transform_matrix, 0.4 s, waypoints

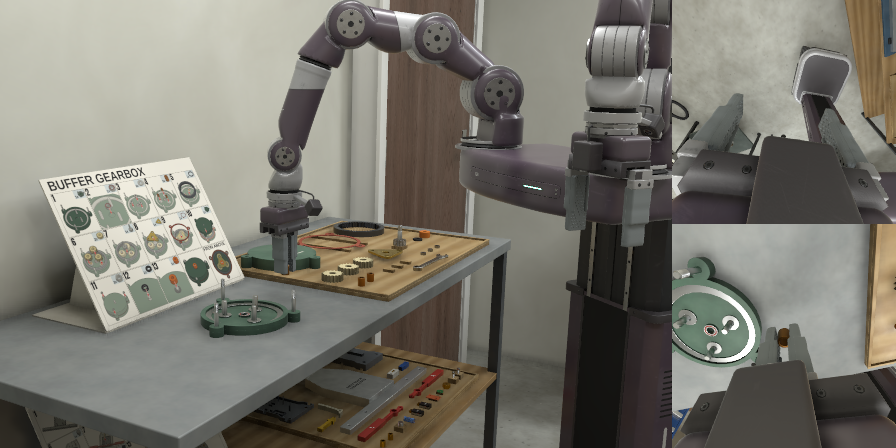R 444 -315 81, -1 0 -100, -87 -49 1, 14. L 248 341 274, 0 0 -100, 0 -100 0, 94. Base. Camera 980 1118 483, -40 -89 -20, -91 41 1
right matrix: 0.492 -0.871 -0.009 0.444 -0.871 -0.492 -0.001 -0.315 -0.003 0.008 -1.000 0.081; gripper: 0.014
left matrix: 1.000 -0.001 -0.001 0.248 -0.001 -1.000 0.001 0.341 -0.001 -0.001 -1.000 0.274; gripper: 0.094
base: 0.000 0.000 0.000

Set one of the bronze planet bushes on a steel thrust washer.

right matrix: 0.499 -0.866 0.000 0.584 -0.866 -0.499 -0.001 -0.264 0.000 0.000 -1.000 0.086; gripper: 0.001
left matrix: 1.000 0.000 0.000 0.248 0.000 -1.000 0.000 0.341 0.000 0.000 -1.000 0.274
